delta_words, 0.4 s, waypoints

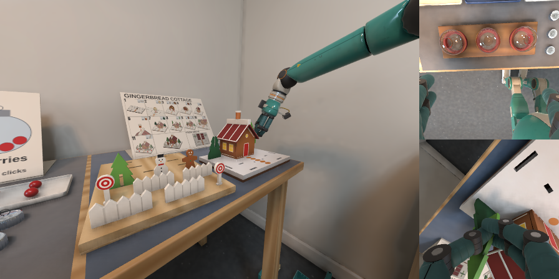R 193 80 583, -39 90 17, -8 15 -98, 0, tips 0 -5 143, 12 -1 143, -12 7 146. L -416 -125 -57, 0 100 0, 83 0 56, 126, tips 0 75 145, 12 -74 147, -12 -74 147. Base. Head -34 10. Camera 171, 0 18 98, 100 0 0

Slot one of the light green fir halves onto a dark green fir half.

R down 17 open 1t500519489i500487493m500473483 B500500500 E499501
